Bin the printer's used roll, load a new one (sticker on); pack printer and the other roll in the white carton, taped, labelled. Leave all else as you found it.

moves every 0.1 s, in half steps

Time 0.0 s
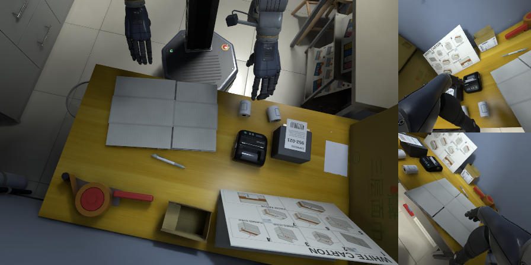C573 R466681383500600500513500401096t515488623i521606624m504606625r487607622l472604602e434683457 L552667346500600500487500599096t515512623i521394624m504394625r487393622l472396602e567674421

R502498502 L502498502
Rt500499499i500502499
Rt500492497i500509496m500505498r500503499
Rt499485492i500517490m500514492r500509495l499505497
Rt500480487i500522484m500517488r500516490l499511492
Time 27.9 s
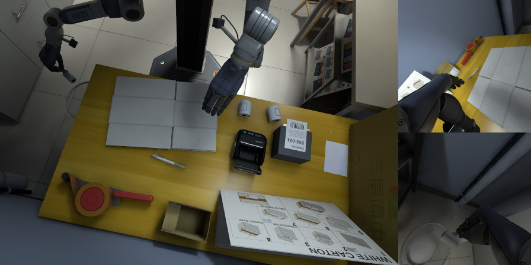C573 R359758401500600500441500419000t515544625i526547625m506549626r490543556l478542551e446695440 L525670335500600500559500581096t515512623i521394624m504394625r487393622l472396602e558687384

R500590500
R500580502
R500568502
R500560502
R500556500
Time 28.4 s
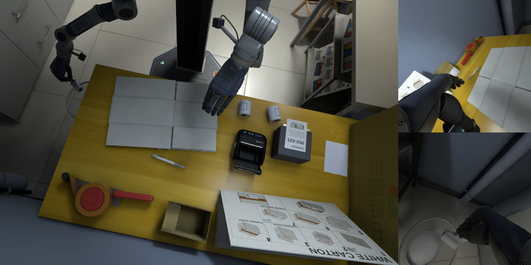C573 R359780401500600500441500419000t515544625i526547625m505549626r490543556l478542551e438694440 L524670335500600500559500581096t515512623i521394624m504394625r487393622l472396602e558687384

R502550500
R500540500
R500522502
R500506502
hold
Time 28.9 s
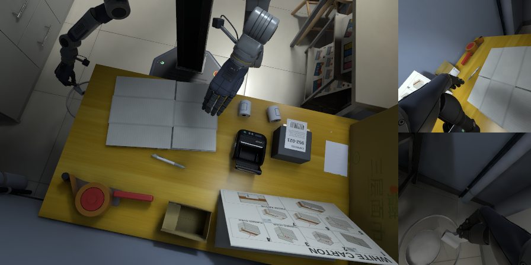C573 R358789401500600500441500419000t515544625i526547625m505549626r490543556l478542551e432693440 L524670335500600500559500581096t515512623i521394624m504394625r487393622l472396602e558687384

R502498500
hold
hold
R502498500
hold
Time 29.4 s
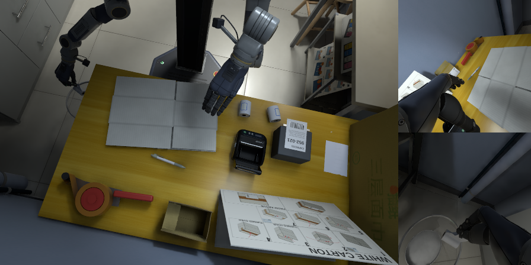C573 R359789400499600500441500419000t515544625i526547625m505549626r490543556l478542551e432693440 L524670335500600500559500581096t515512623i521394624m504394625r487393622l472396602e558687384

hold
hold
hold
Rt503528487i494489495m499486492l500500501
Rt501506497i498505501m501505498r500498502l500500502
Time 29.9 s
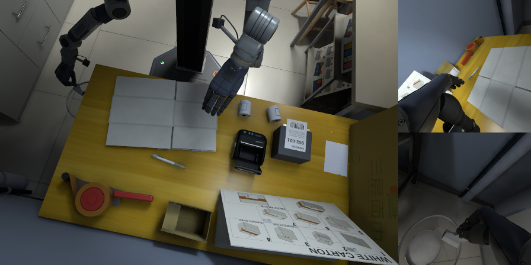C573 R359789400499600500441500419000t515544625i526547625m506549626r490543556l478542551e432693440 L524670335500600500559500581096t515512623i521394624m504394625r487393622l472396602e558687384

Rt500475501i500529503m501525501r500499505l501497505
Rt500462500i500543501m500537500r500498509l501497507
Rt500461501i497540499m499539499
Rt500474498i497521498m499523498
Ri497507498m500509498r500500502l500500502
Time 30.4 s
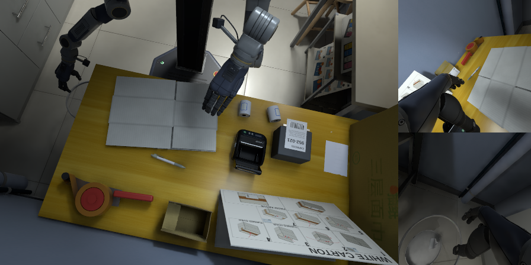C573 R359789400499600500441500419070t516506626i525592626m506592626r490541565l479539558e432693440 L524670335500600500559500581096t515512623i521394624m504394625r487393622l472396602e558687384

hold
hold
hold
hold
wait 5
R502484500
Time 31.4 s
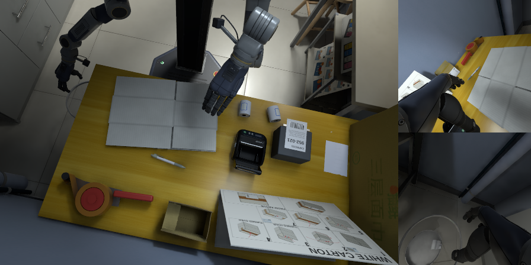C573 R359789400499600500441500419077t515501624i523593625m506593625r490541566l478539559e432693440 L524670335500600500559500581096t515512623i521394624m504394625r487393622l472396602e558687384

R502444498
R500410500
R500400502
R500400502
R500400502
